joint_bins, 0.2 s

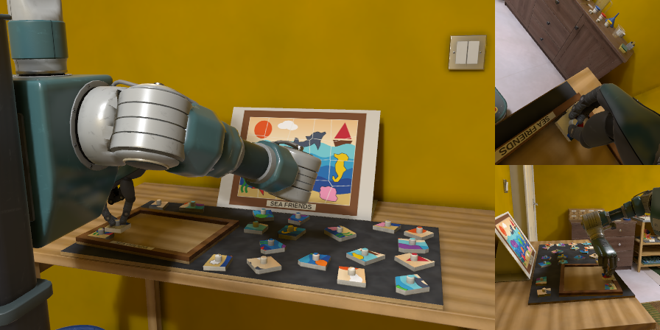R joints 65 25 -74 110 88 -70 -31, 375 109 66, 0 0 -100, -33 94 0, 6, tips 15 37 124, 24 58 125, 6 58 125, -10 41 58, -21 41 52. Torso joints 609. Base. Camera -539 -505 432, 92 31 -23, 31 -95 -2

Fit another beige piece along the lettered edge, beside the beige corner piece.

126 128 127 127 126 129 126 0 128 128 128 128 128 128 128 128 128 127 129 128 128 128 128 128 128 128 128
